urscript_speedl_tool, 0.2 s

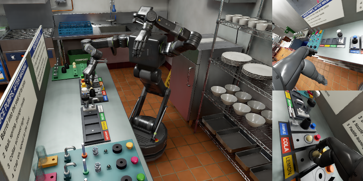R -338 738 1393, -3 100 0, -51 -1 -86, 20, tips 15 30 124, 25 65 125, 6 66 125, -10 43 56, -22 42 51. L 27 431 1225, 0 100 0, 50 0 86, 96, tips 15 12 123, 21 -106 124, 4 -106 125, -13 -107 122, -28 -104 102. Base. Camera 1705, 1 50 87, 100 -2 0

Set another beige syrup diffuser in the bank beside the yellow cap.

speedl(in_tool([0.001, -0.003, 0.048, -0.01, -0.01, 0.00]), a=5) # right
rq_move(241) # right
set_thumb([0.000, 0.000, 0.000]) # right
set_index([0.000, 0.000, 0.000]) # right
set_middle([0.000, 0.000, 0.000]) # right
set_ring([0.000, 0.000, 0.000]) # right
set_little([0.000, 0.000, 0.000]) # right
speedl(in_tool([-0.002, 0.002, -0.001, 0.00, 0.00, 0.00]), a=5) # left
rq_move(0) # left
set_thumb([0.000, 0.000, 0.000]) # left
set_index([0.000, 0.000, 0.000]) # left
set_middle([0.000, 0.000, 0.000]) # left
set_ring([0.000, 0.000, 0.000]) # left
set_little([0.000, 0.000, 0.000]) # left
set_base([0.000, 0.000, 0.00])
